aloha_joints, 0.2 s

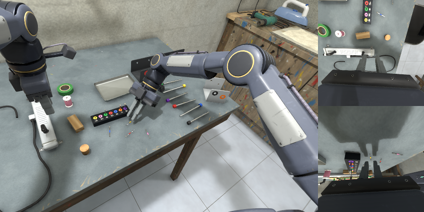R joints -3 76 3 48 17 75 63, 579 4 34, -32 59 -74, -88 -47 0, 14. L joints 16 43 28 72 -40 75 -64, 570 251 170, -1 0 -100, -99 -13 1, 26. Torso joints 475. Camera 165 147 554, 60 -36 -72, -39 -91 14
[0.279, 0.753, 0.485, 1.254, -0.700, 1.313, -1.121, 0.24, -0.060, 1.318, 0.051, 0.832, 0.292, 1.310, 1.098, 0.12, 0.475]

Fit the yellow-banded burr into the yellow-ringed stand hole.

[0.279, 0.754, 0.485, 1.254, -0.700, 1.314, -1.121, 0.24, -0.060, 1.317, 0.051, 0.833, 0.291, 1.309, 1.095, 0.12, 0.475]
